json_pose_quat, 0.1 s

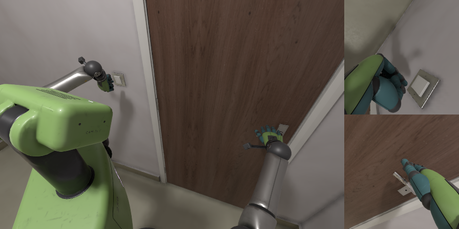R 776 65 1033, 32 13 -94, 58 76 30, 28, tips 56 104 75, 27 141 100, 5 153 102, -17 145 97, -40 120 88. L 153 687 1219, 62 70 -37, 55 -5 83, 0, tips 21 -44 80, 17 -48 125, 6 -44 74, -10 -40 66, -22 -39 60. Camera 202 -253 1670, 25 73 -64, 94 -35 -4
{"right": {"position": [0.776, 0.065, 1.033], "rotation": [0.131, 0.329, 0.928, 0.116], "gripper": 0.028, "thumb": [0.056, 0.104, 0.075], "index": [0.027, 0.141, 0.100], "middle": [0.005, 0.153, 0.102], "ring": [-0.017, 0.145, 0.097], "little": [-0.040, 0.120, 0.088]}, "left": {"position": [0.153, 0.687, 1.219], "rotation": [0.073, 0.464, 0.685, 0.558], "gripper": 0.000, "thumb": [0.021, -0.044, 0.080], "index": [0.017, -0.048, 0.125], "middle": [0.006, -0.044, 0.074], "ring": [-0.010, -0.040, 0.066], "little": [-0.022, -0.039, 0.060]}}

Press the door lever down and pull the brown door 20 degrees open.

{"right": {"position": [0.790, 0.080, 1.007], "rotation": [0.133, 0.329, 0.928, 0.116], "index": [0.027, 0.143, 0.097], "little": [-0.040, 0.123, 0.085]}, "left": {"rotation": [0.072, 0.463, 0.684, 0.558], "thumb": [0.021, -0.045, 0.081], "index": [0.017, -0.049, 0.125]}}
